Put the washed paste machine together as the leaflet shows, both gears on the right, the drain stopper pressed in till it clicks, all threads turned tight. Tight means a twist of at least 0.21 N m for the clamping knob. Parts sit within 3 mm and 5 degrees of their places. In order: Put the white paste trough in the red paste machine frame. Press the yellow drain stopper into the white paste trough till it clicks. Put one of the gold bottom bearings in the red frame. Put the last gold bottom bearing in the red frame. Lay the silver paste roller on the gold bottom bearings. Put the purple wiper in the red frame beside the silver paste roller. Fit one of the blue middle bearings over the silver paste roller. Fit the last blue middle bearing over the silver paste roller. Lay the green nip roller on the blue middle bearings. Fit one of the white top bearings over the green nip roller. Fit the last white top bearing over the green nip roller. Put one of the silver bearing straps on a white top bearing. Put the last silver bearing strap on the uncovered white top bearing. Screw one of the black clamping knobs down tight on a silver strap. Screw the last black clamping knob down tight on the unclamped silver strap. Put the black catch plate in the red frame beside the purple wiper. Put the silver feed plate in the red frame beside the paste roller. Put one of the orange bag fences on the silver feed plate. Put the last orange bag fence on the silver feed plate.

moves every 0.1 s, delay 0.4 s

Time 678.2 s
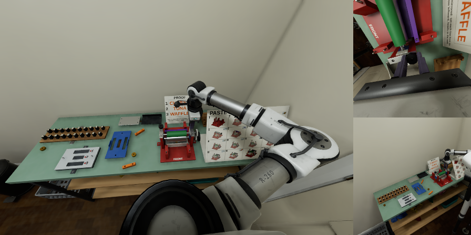C547 R522630355499600500506500600026e580567286

R501499501502554500500
R501499501502555500500
R501499501501555500500
R501499501500555500500
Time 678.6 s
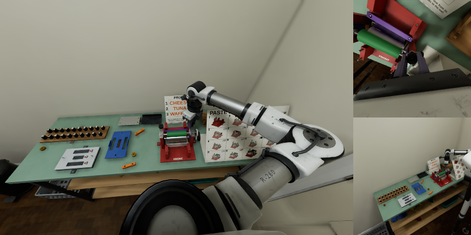C547 R522630355499600501575500567026e580565286

R501499501500555500500
R501499501501555500500
R501499500501555500500e498493501
R501499500501551500500
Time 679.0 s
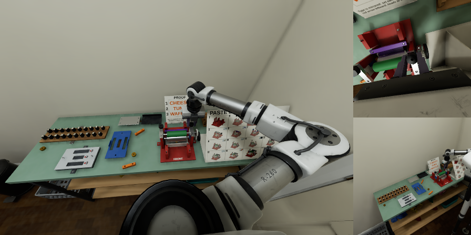C547 R522630355500600502600500495026e579562286

R501499501501533500500
R500499501501513500500
hold
hold
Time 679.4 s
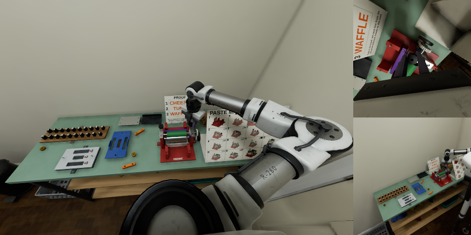C547 R522630355502600501568499426025e578559287

R501499501501499500510
R501499501501495500500
R501499501501475500500
R500499501501454500500
R499500500500442500500
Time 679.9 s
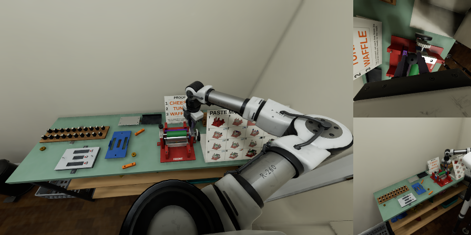C547 R522630355502600500552499414025e578558287

R499500500499440499500
R500500500499440499500
R500501500500440500500
R500501499500440500500e504513497
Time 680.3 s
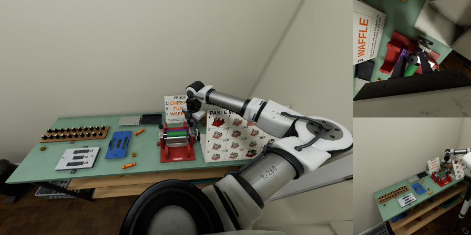C547 R522630356502600502577500436035e578559286

R500500499500440499500
R500500500499440499500
R500500500499440499500
R499500500499440500500
